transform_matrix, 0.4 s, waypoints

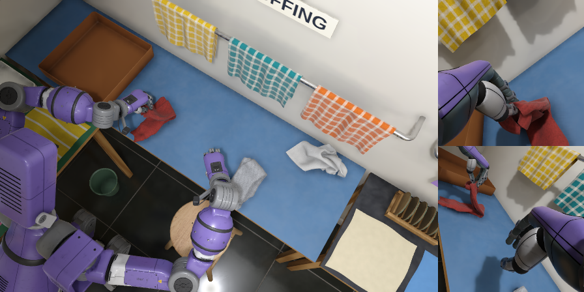R 585 -328 963, 20 19 -96, 68 68 28, 26, tips 15 26 125, 21 67 125, 4 68 125, -12 68 121. L 648 7 920, 28 -3 -96, -96 8 -28, 0, tips 13 -39 124, 22 -51 126, 9 -54 127, -12 -47 122. Base. Camera 290 -553 2126, 30 19 -93, 57 -82 1
right matrix: -0.707 0.679 0.196 0.585 0.707 0.680 0.194 -0.328 -0.002 0.276 -0.961 0.963; gripper: 0.026; thumb: 0.015 0.026 0.125; index: 0.021 0.067 0.125; middle: 0.004 0.068 0.125; ring: -0.012 0.068 0.121
left matrix: -0.088 -0.957 0.275 0.648 -0.996 0.084 -0.026 0.007 0.002 -0.276 -0.961 0.920; gripper: 0.000; thumb: 0.013 -0.039 0.124; index: 0.022 -0.051 0.126; middle: 0.009 -0.054 0.127; ring: -0.012 -0.047 0.122
base: 0.000 0.000 0.000

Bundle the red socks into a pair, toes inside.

left matrix: -0.037 -0.989 0.144 0.595 -0.999 0.036 -0.009 0.011 0.004 -0.145 -0.989 0.866; thumb: 0.021 -0.076 0.103; index: 0.019 -0.029 0.114; middle: 0.005 -0.040 0.119
